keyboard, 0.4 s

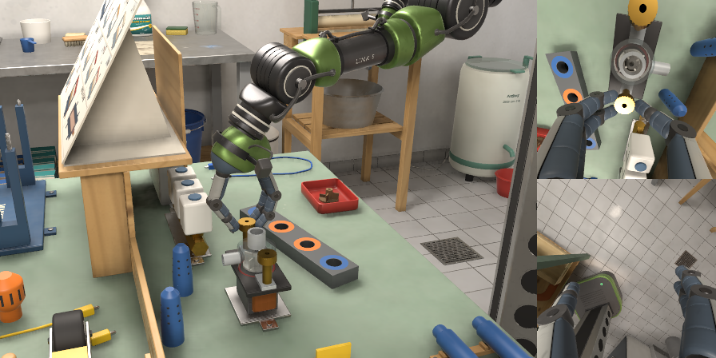R 332 377 1799, -13 99 11, 51 -3 86, 126, tips 0 -75 146, 12 74 147, -12 74 147. L -34 427 837, 4 100 1, -92 4 -38, 21, tips 0 19 146, 12 -20 147, -12 -19 147. Base. Camera 548, 0 39 92, 100 -1 0

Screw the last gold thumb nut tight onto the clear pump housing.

L> w1 e14 x21 thumb 0 -32 -20 index 0 26 -13 middle 0 25 -13
